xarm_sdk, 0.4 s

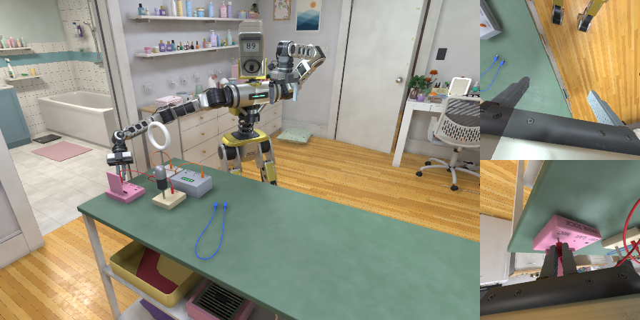R 155 -749 861, 68 -13 -73, 18 98 0, 10. L 403 -32 1197, 0 0 -100, 0 100 0, 110. Base. Camera 1459 -731 1485, -83 38 -42, 42 91 -2
right.set_servo_cartesian([155.2, -748.8, 860.9, 179.9, 43.5, 169.3])
right.set_gripper_position(78)
left.set_servo_cartesian([402.6, -32.2, 1197.5, -180.0, 0.0, -180.0])
left.set_gripper_position(850)
base.move(0.0, 0.0, 0.0)

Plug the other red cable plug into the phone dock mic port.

right.set_servo_cartesian([155.3, -748.8, 851.3, 179.6, 43.1, 169.1])
right.set_gripper_position(0)
left.set_servo_cartesian([402.5, -32.4, 1197.5, -180.0, 0.0, -180.0])
